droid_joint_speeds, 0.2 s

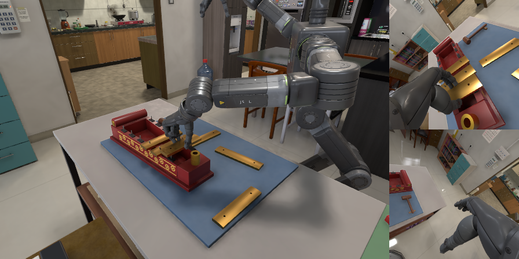R joints 126 20 -75 91 -92 104 -109, 436 -29 477, 0 0 -100, 100 0 0, 96, tips 15 -12 123, 21 106 124, 4 106 125, -13 107 122, -28 104 102. L joints 88 90 -92 86 115 -54 -45, 426 524 129, 0 0 -100, -85 52 0, 33, tips 14 -22 124, 23 -70 125, 6 -71 125, -10 -43 56, -22 -42 51. Torso joints 286. Base. Camera 209 1125 532, 24 -84 -49, -96 -27 -1

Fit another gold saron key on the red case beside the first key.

[0.00, 0.00, 0.00, 0.00, 0.00, 0.00, 0.00, 0.00, 0.000, 0.000, 0.000, 0.000, 0.000, 0.000, 0.000, 0.000, 0.000, 0.000, 0.000, 0.000, 0.000, 0.000, 0.000, -0.04, -0.02, -0.03, 0.00, 0.01, 0.07, -0.01, 0.81, 0.000, 0.000, 0.000, 0.000, 0.000, 0.000, 0.000, 0.000, 0.000, 0.000, 0.000, 0.000, 0.000, 0.000, 0.000, 0.000, 0.000, 0.000, 0.00]
